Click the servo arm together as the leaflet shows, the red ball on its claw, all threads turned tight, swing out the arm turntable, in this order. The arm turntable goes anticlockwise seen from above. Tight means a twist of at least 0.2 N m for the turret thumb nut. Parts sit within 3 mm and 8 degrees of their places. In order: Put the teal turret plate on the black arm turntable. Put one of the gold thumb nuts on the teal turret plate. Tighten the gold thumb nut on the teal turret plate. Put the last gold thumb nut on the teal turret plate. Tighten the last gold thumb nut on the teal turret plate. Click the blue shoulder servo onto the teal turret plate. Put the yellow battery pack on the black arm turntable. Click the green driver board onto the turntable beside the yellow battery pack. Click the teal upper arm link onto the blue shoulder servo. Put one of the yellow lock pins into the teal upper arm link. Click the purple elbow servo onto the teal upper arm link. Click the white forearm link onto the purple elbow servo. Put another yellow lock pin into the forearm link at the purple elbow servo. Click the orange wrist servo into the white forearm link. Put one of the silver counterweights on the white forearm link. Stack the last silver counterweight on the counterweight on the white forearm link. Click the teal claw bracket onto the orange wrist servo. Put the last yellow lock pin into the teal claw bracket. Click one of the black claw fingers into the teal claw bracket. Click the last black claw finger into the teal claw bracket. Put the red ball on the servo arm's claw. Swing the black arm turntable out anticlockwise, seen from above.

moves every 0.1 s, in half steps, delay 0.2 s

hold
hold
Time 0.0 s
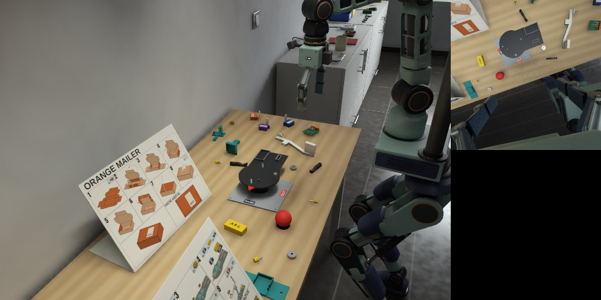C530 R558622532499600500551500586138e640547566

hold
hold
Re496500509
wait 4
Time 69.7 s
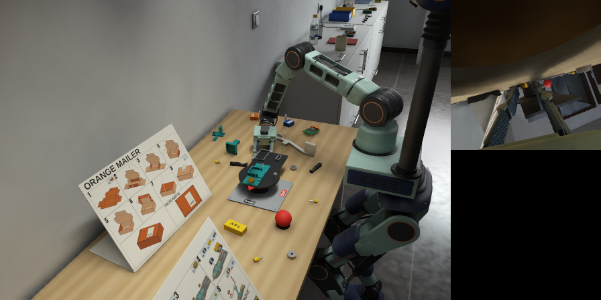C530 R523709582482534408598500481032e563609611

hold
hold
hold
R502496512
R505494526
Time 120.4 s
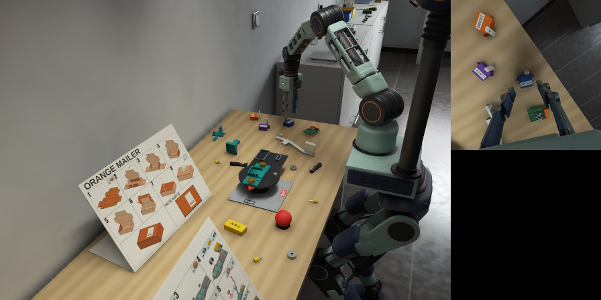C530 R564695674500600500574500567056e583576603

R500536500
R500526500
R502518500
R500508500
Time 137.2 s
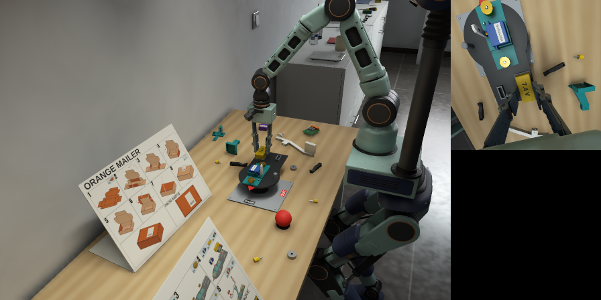C530 R523689579500600500409500543033e583556565

R500502500
hold
hold
R500502500500500500512
hold
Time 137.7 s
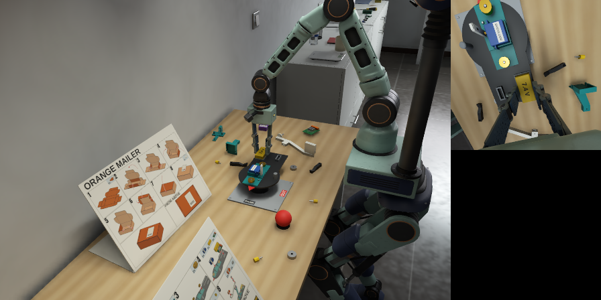C530 R523690579500600500409500543033e582556565

hold
hold
hold
hold
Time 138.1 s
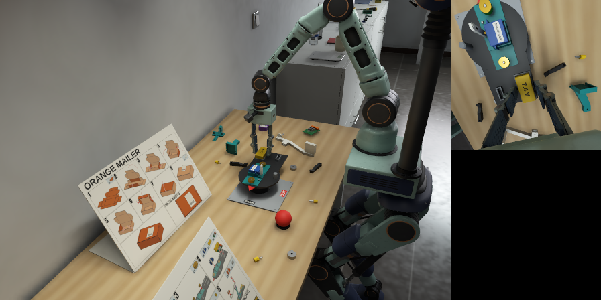C530 R523690579500600500409500543045e582556565

R502478502
R507458505
R519466522500502500500
R534488542500506500500
R553504566500512500500
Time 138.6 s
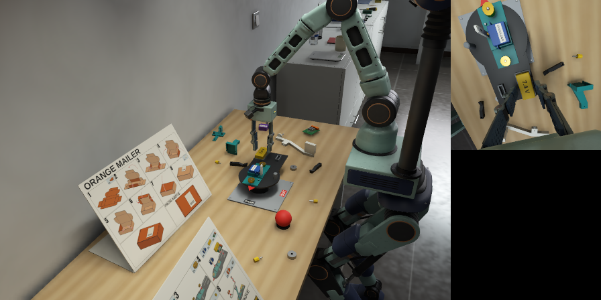C530 R524686580500600500410500543045e585555564

R571510581500514500495
R576512589500514500500
R579514590500514498500
R579514592502514498500
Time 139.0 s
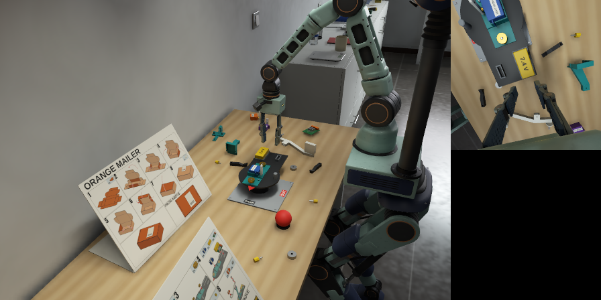C530 R535685593499600500413500549043e591553567

R579514592502514500500
R579514592500514500500
R579514592500516500500
R577514593502516498500
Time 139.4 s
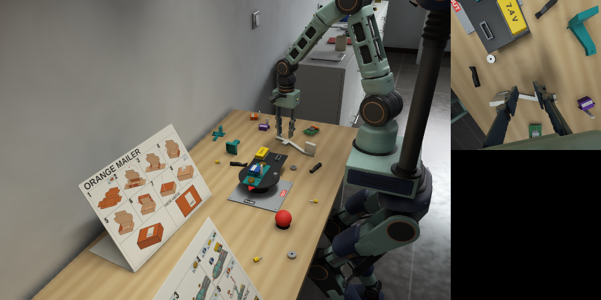C530 R552688613500600500419500558040e596553573

R579514592502514498500
R577514591502514500500
R574512587502514500500
R564510574502512500500
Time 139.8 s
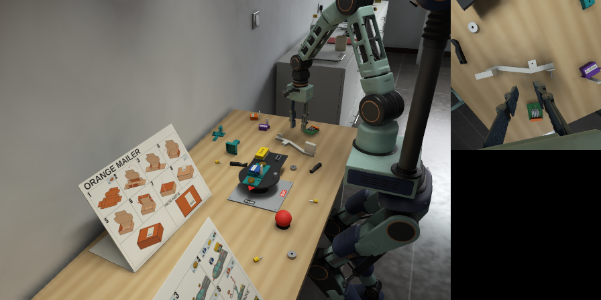C530 R569691633500600499426501567040e599556583

R550510560502510500500
R536508542e501514520
R521504523502504498500e497508510
R507500509e499502504
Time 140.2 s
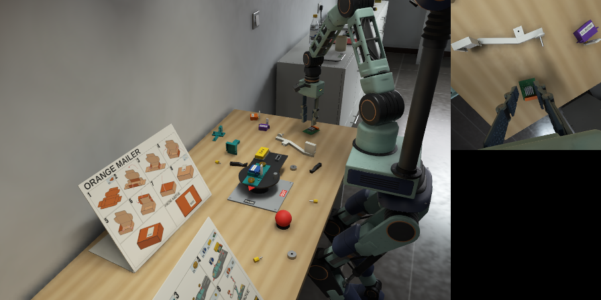C530 R583694650499600500432500574040e603560593

R503500504e498500500
Re498500498
hold
hold
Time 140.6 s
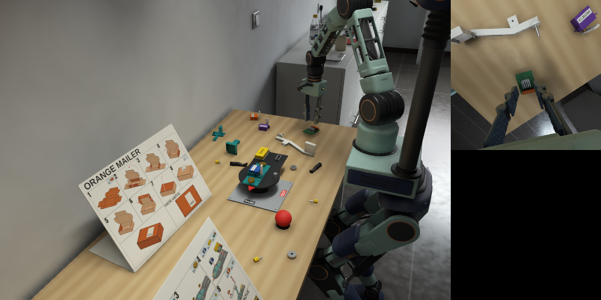C530 R586694653500600500434500575040e603561595

R502518502
R503534504
R503540504
R502538502
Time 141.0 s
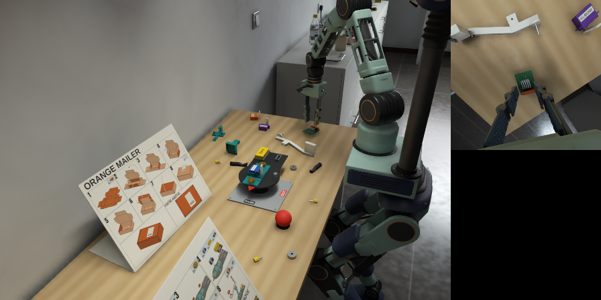C530 R587697653500600500434500575040e602562595

R500528500
R500518500
R500510500
hold
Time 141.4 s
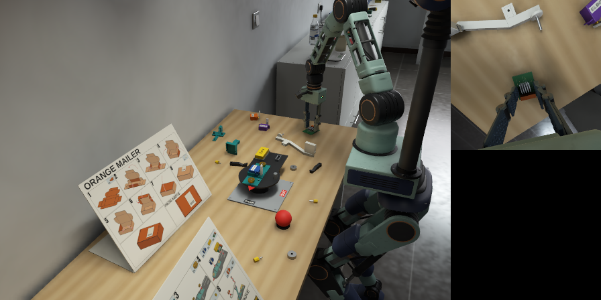C530 R587704654500600500434500575040e601566600

R500500500
hold
R500498500500500502460
hold
R500500500500500500500
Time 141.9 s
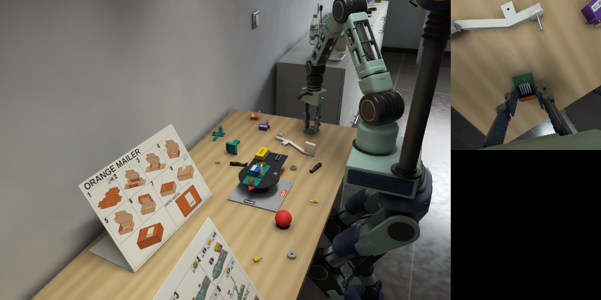C530 R587705654500600500434500575040e601566601

hold
hold
hold
hold
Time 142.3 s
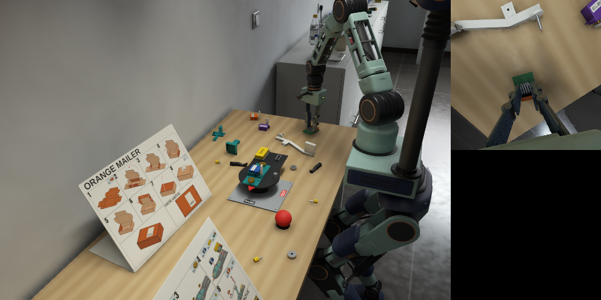C530 R587705654500600500434500575023e601566601

hold
R499478496
R495458491
R482458468500496500500
R466472444500492500500
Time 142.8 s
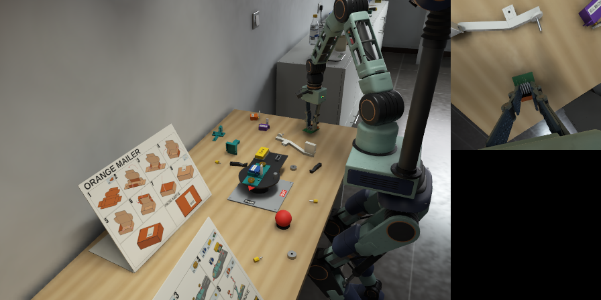C530 R586702653500600501434499575023e602565600

R451476422500488500500
R443474405498486500500
R442474399498486498500
R440476397498486500500
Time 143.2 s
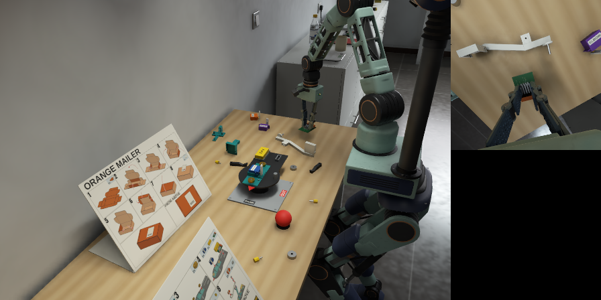C530 R578695640500600501429499570023e601559589

R438476395498486500500
R440476397498486500500
R438476397498486500500
R438476397498486500500
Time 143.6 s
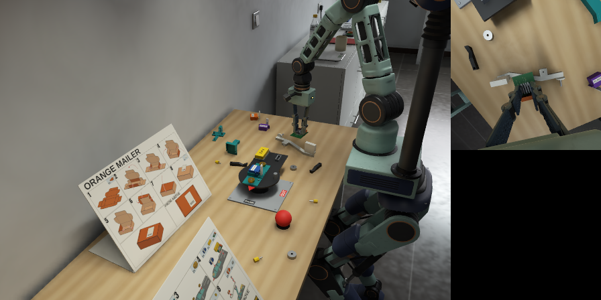C530 R565689617500600501421499562023e600552575

R440476397498486500500
R438474397498486500500
R440478399496486501500
R443482405496488501500
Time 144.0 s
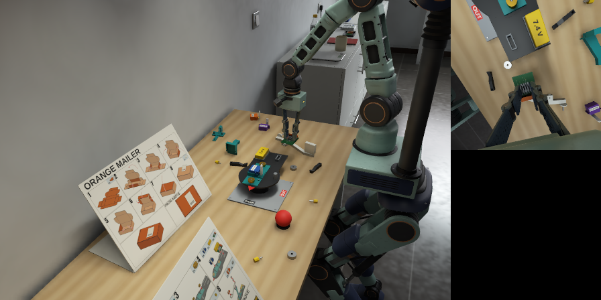C530 R552684594500600501415499553023e601549563

R451494422498490502500
R462504443498492502500
R479514466
R492518487498498500500
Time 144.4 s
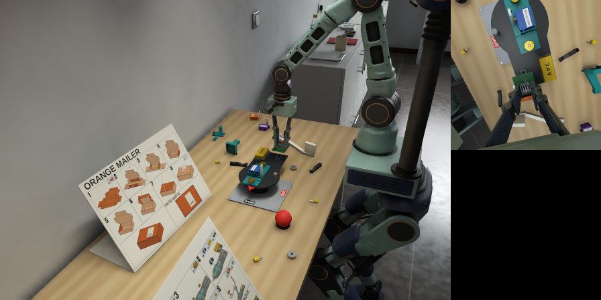C530 R541681575500600501411499545023e600549558

R498514498
hold
hold
hold
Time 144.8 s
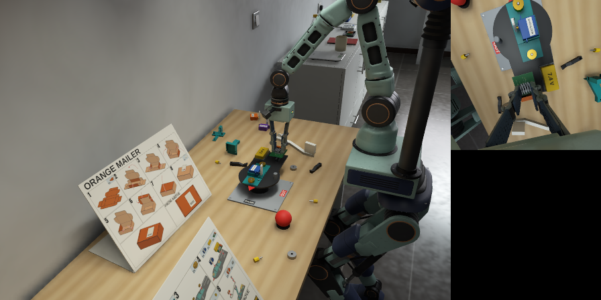C530 R539684572500600500410500544023e597550558

hold
R500506500500498500500
R500512502
R500510502
R500506502
R500504500
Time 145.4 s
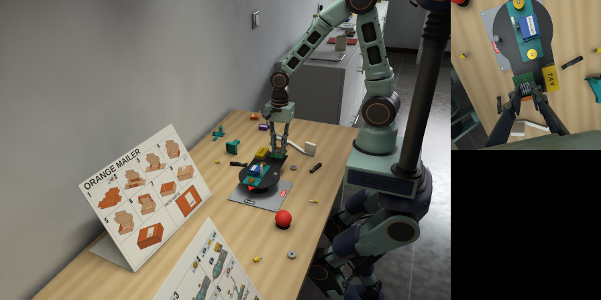C530 R539686572500600500410500543023e596550559

R498506500
R500506500
R500506500
hold
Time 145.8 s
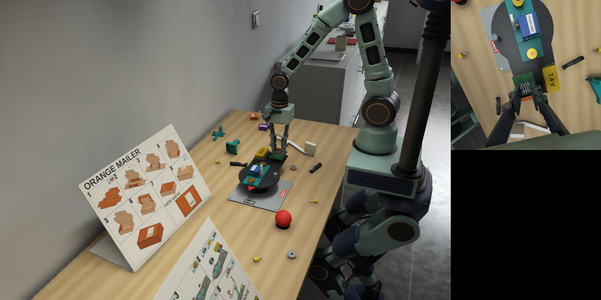C530 R539687572500600500410500543023e595550560

R500502500
hold
hold
R500506500
R500512500
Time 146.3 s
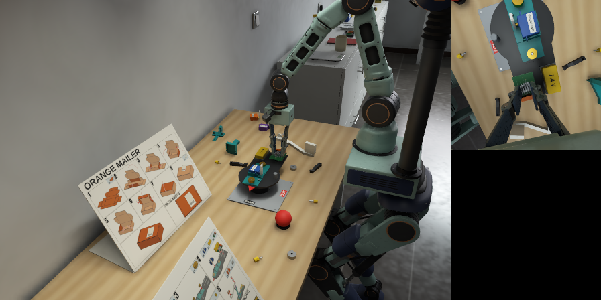C530 R539688572500600500410500543023e594551560

R500514500
R500514500
R500518500
R500522500
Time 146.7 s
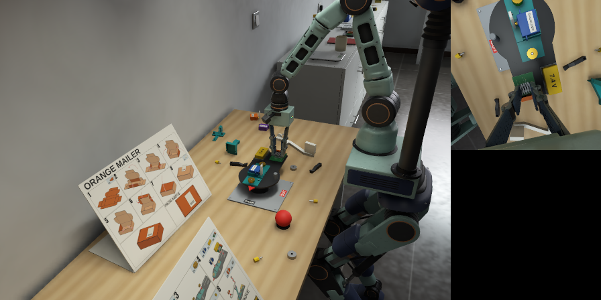C530 R539689572499600500410500543023e593551561

R502522500
hold
R502514500
R502506500
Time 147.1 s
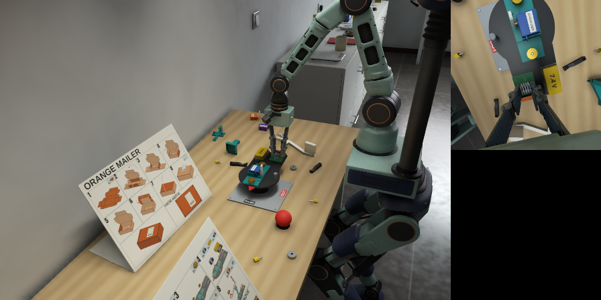C530 R538689572499600500410499543023e592551561

R502504500
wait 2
R502500500
R502498500
R502496500
hold
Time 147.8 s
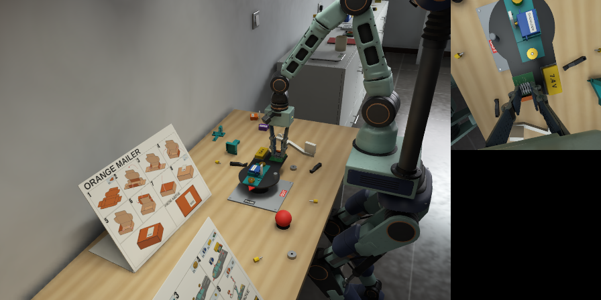C530 R539689572499600500410499543023e593551560

hold
R500498502500498500512
R500500502
hold
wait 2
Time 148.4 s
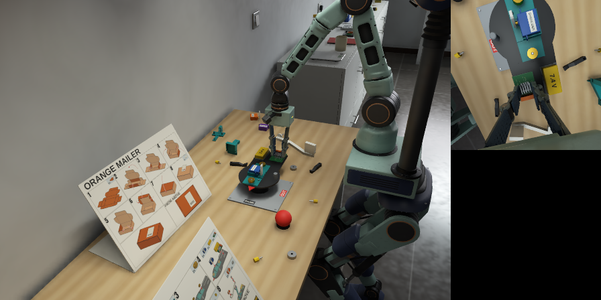C530 R539689572499600500410499543033e593551560

hold
hold
R498478500
R494460503502502498500
R480464513507502495500
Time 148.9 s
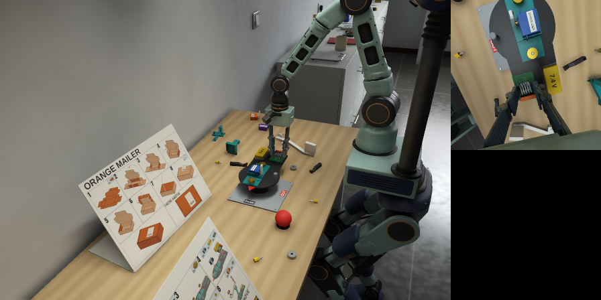C530 R539689572499600500410500543035e593551561

R459480526515502492500
R435494541522502487500
R418498549530502482533
R405500557534502481500
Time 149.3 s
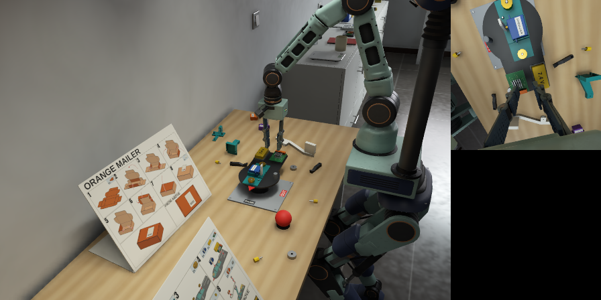C530 R532682576504600508410500544035e593551559

R401502560536504481500e388562489
R401508562538504481500
R403518557540502481500
R412534554540502483500
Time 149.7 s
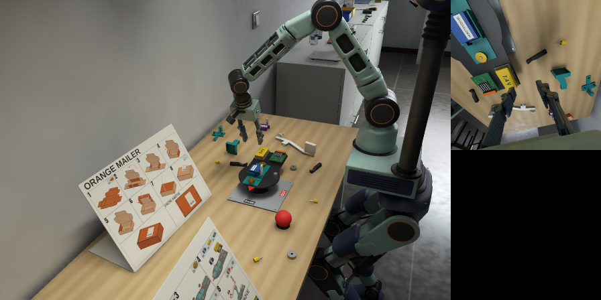C530 R512682589519593531412502547061e571562560

R426546546536502485500
R442550536531500488500
R461546523525498491500
R476534515515498494500
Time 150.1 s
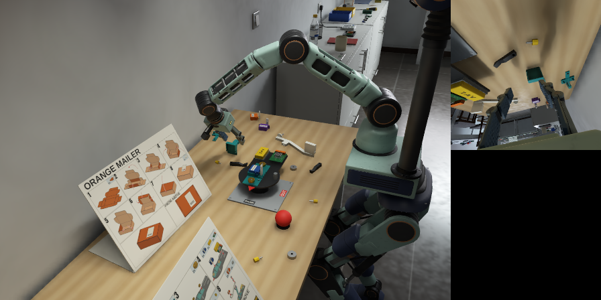C530 R494690600532578553413502550068e547584555

R485522510510498497500
R495510505
hold
R500500500500500502500
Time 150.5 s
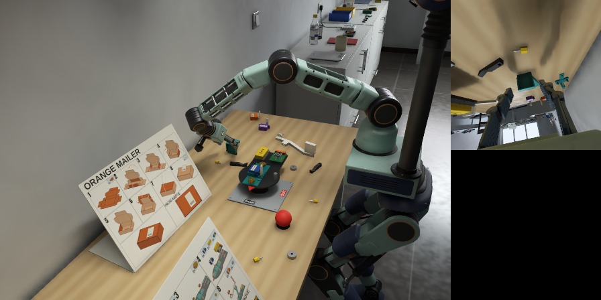C530 R489696603536570561413500550068e538599552

hold
hold
R506514511
R513526520
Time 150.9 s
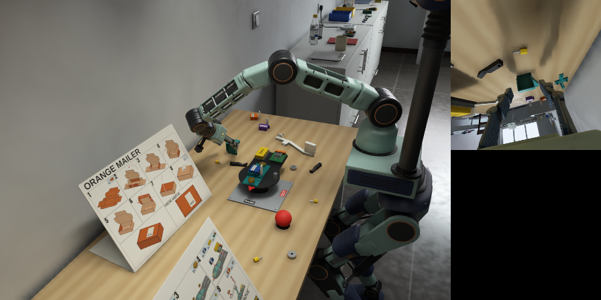C530 R489696603535571562413500550068e538600552

R515530524
R513526520498500500500
R510520517
R506514511
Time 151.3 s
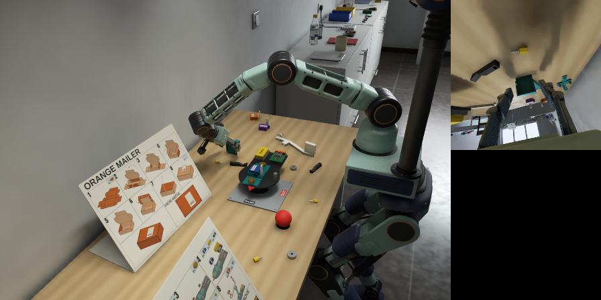C530 R491701607535571562413500550068e537601554

R503506506
hold
hold
hold
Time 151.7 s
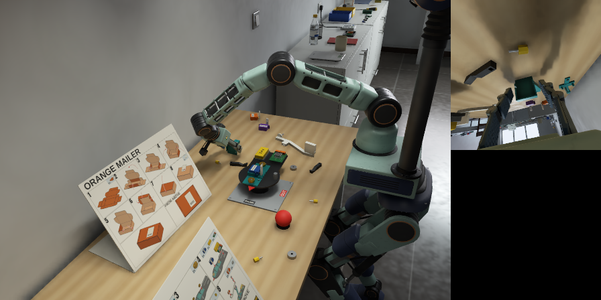C530 R492704609535571561413500550068e537602555

R500500500500500500460
R500500500500500500460
R500500500500500500460
R500500500500500500460
R500500500500500500460
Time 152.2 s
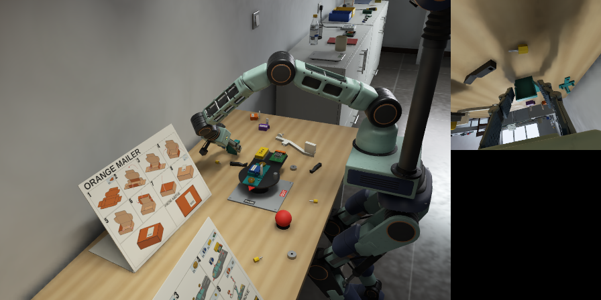C530 R492704609535571561413500550057e537601555

R500500500500500500490
R500500500500500500490
R500500500500500500490
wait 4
R502476498
R503450494495498495500
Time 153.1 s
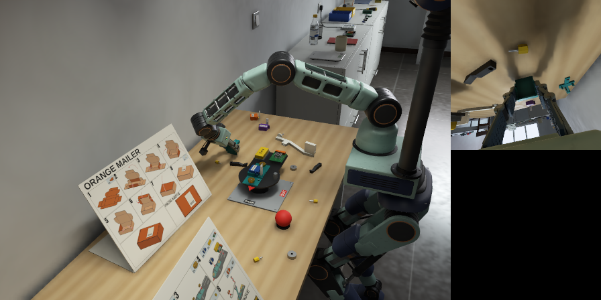C530 R492704609535571561413500550045e537601555

R508436481481490482500
R514434468466482470500
R518428455455476464500
R521420447446470461500
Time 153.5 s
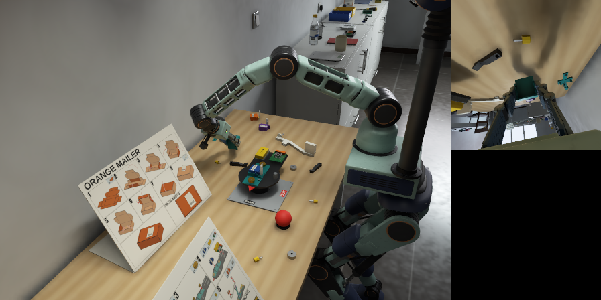C530 R493695607537573558412508546045e540596556

R524422440442468461500
R526426436439468464500
R529434430437466468500
R530440425436466472500
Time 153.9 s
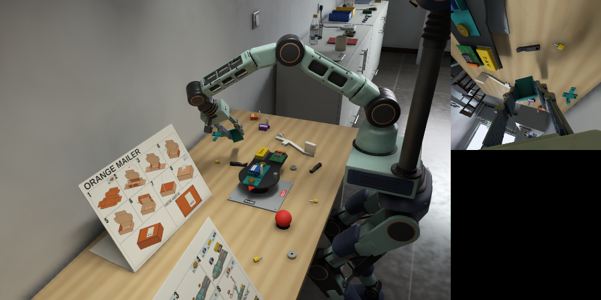C530 R498678596547579539412545515045e545588562

R532444421434466477500
R532446421433466481500
R533448417431466485500
R533452417430466489500
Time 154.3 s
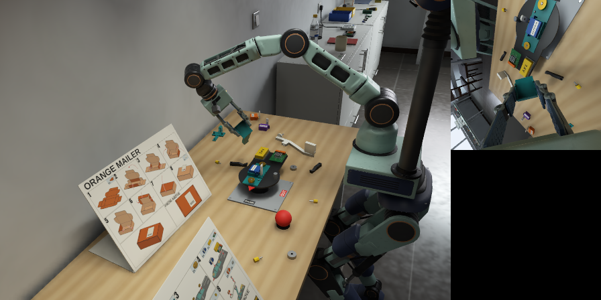C530 R504665580556581514425558468045e549584567

R532458419429468495500
R530466425431470499500
R523480442442476502500
R514496458450480503500
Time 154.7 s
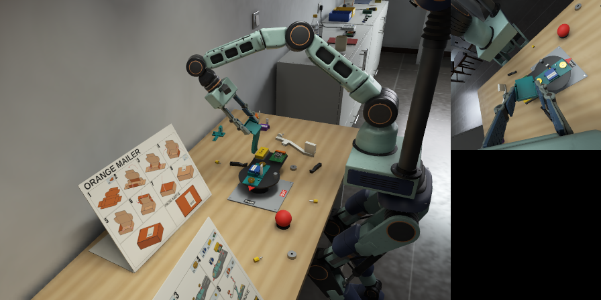C530 R512654562562578489443534425045e554581573

R507510477466488503500
R503514492480494501500
R502510498490498501500
hold
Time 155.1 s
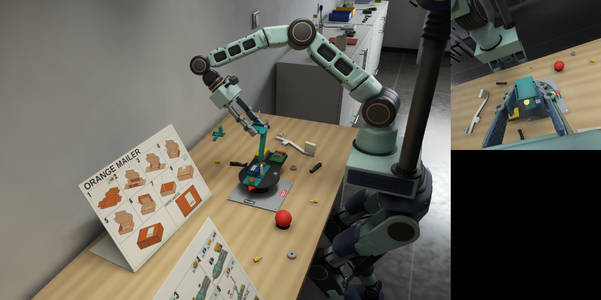C530 R515652553563572472456503410045e556581578

hold
hold
hold
R500508498500498500500
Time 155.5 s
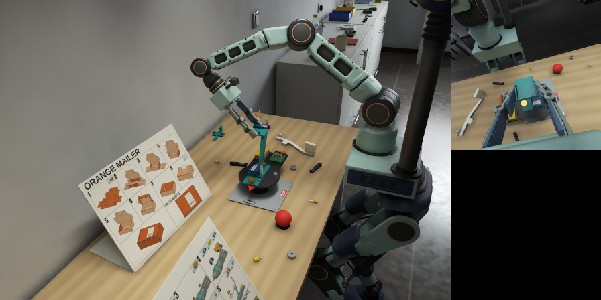C530 R515654553563571469457499410045e556582580

R499514496
R500514498500498502500
R500508500
R500506500
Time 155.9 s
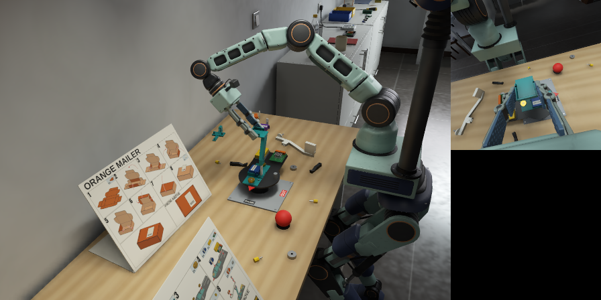C530 R515656552564571470458499409045e555583580

R500506500
R500506500
R500506500
hold
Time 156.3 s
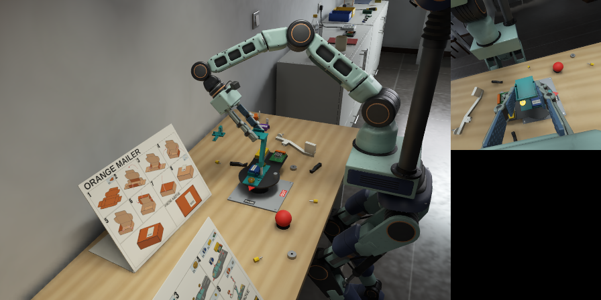C530 R515657552563572470458499409045e555583580

R500504500500500500500
hold
hold
R500514498
R500522500
